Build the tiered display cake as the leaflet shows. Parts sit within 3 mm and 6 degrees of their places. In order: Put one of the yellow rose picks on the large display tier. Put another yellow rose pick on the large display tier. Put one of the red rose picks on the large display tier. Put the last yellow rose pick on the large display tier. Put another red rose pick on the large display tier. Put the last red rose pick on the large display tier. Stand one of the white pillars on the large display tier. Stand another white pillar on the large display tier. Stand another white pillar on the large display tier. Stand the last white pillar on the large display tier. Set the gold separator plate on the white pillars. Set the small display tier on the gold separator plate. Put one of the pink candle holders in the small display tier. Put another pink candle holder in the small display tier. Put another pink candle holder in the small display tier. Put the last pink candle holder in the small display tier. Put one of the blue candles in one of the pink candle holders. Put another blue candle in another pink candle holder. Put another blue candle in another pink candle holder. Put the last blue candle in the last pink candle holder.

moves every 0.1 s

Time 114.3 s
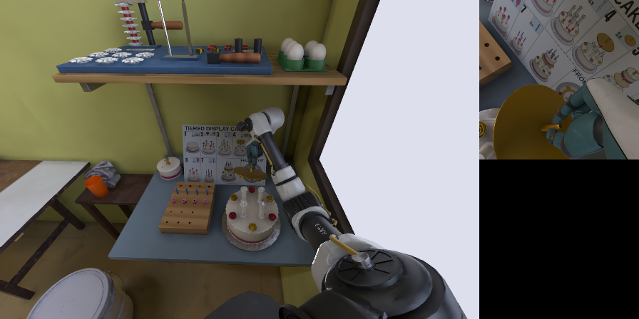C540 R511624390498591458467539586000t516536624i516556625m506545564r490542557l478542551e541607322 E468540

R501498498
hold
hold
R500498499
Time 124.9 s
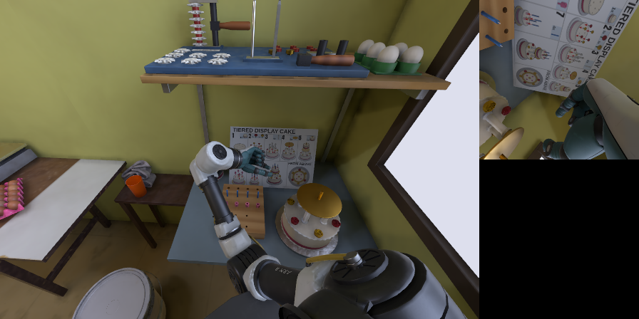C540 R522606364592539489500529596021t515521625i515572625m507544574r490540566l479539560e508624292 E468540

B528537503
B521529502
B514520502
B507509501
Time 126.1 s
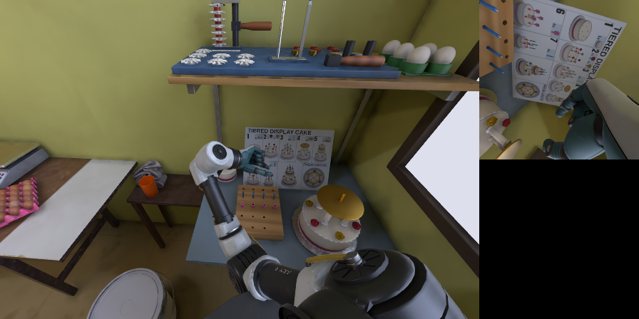C540 R522606364592539489499529596021t515521625i515572625m507544574r490540566l479539560e504624292 E468540

R497500504501500503500
R491503510502499506500
R484509520503498510500
R478515528503498515500
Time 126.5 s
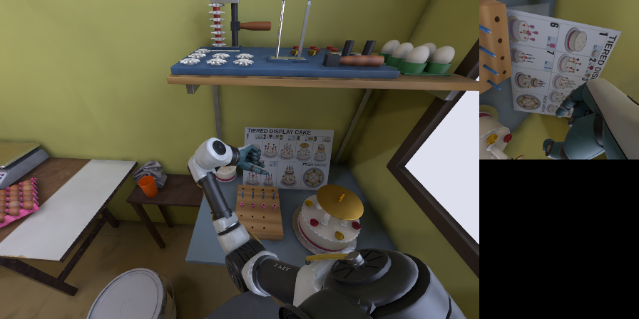C540 R517609371587549491495526596021t515521625i515572625m507544574r490540566l479539560e503622294 E468540

R473520537504498519500
R470524542505498522500
R468526544505499525500
R468526544505499526500
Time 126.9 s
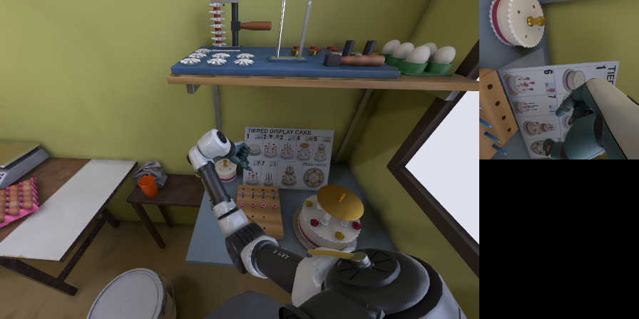C540 R504621389567574496486518597021t515521625i515572625m507544574r490540566l479539560e503617303 E468540

R469525545505499527500
R469524545505499528500
R469522546504498530500
R470522546504496530500
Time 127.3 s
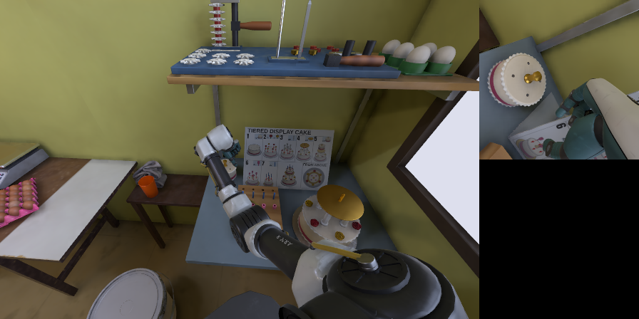C540 R490633409533595501480506598021t515521625i515572625m507544574r490540566l479539560e505610313 E468540

R473520544503495529500
R477517538502495525500
R484513527502496518500
R489510516502497512500
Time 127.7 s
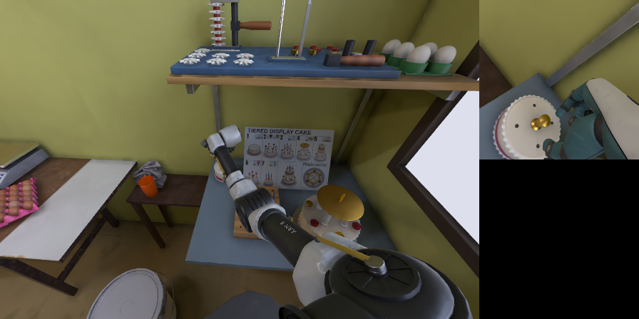C540 R480641423502600503473498596021t515521625i515572625m507544574r490540566l479539560e508602321 E468540

R495505506
R498500501501499502500
hold
hold
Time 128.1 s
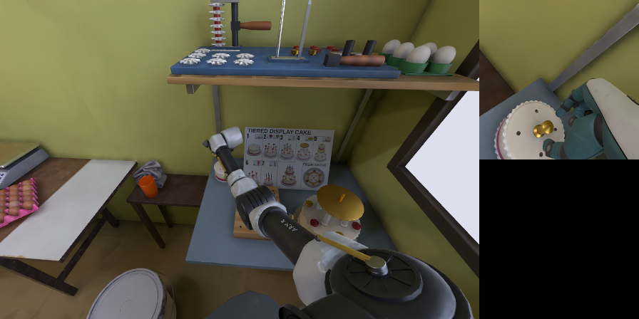C540 R479642424499600504472496596021t515521625i515572625m507544574r490540566l479539560e509601322 E468540

R499493500
R499490501
R499492501500499500500
R500499501
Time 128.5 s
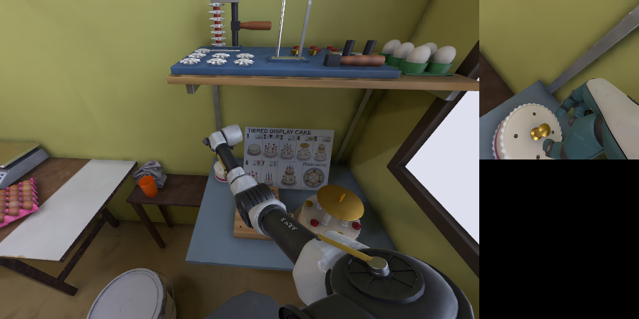C540 R479640425499600504472496596021t515521625i515572625m507544574r490540566l479539560e508599323 E468540

R500503501
R499505501501500500500
R499503499
hold
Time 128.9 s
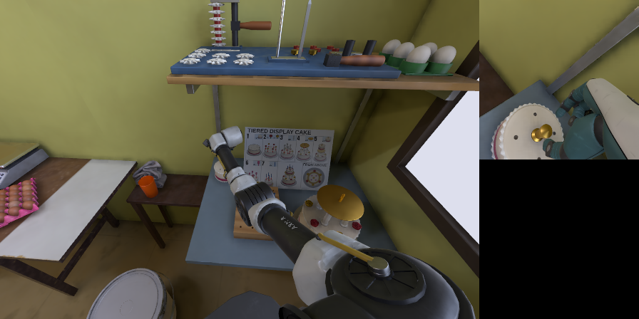C540 R478642426499600504471495596021t515521625i515572625m507544574r490540566l479539560e508599324 E468540

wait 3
R500498498
hold
hold
R500511498500501500500t500506500i500495500
R500522498
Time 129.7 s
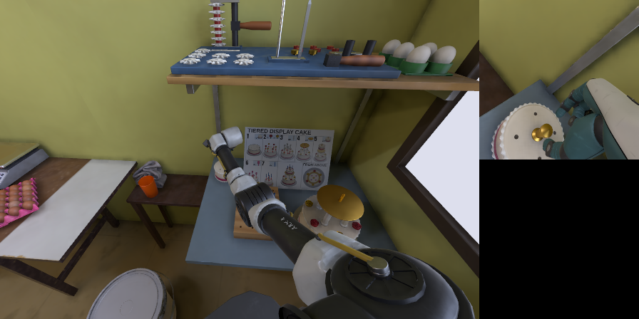C540 R479644426499600504472495596020t515523625i515571625m507544574r490540566l479539560e508599323 E468540

R500521498t500506500i500495500
R500510499t499505500i500495500
Rt499505500i500495500
Rt499505500i500495500
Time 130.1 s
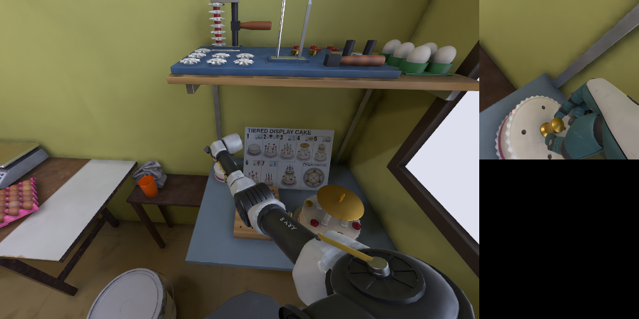C540 R479650426499600504472496596009t515530625i515564625m507544574r490540566l479539560e508599323 E468540

Rt500505500i500495500
R499498498t501505500i501495500
Rt501500500i501494500
Rt501506498i501495498m500500499
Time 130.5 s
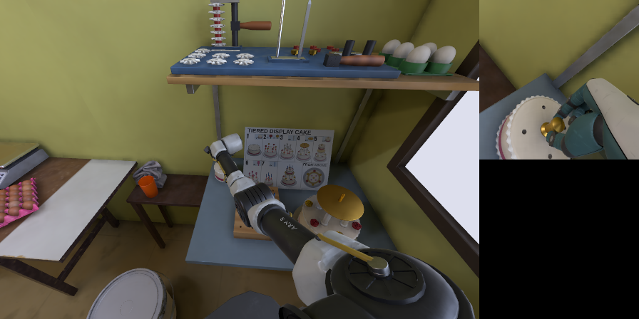C540 R479650426499600504472496596004t515533625i516560626m507544574r490540566l479539560e508599323 E468540

Rt501511496i501490496m500500497r500500497l500500498
R500496498t501517494i502487494l501500497
R500485498t501515495m500500497
R500472498m500500497r500500497l501501497
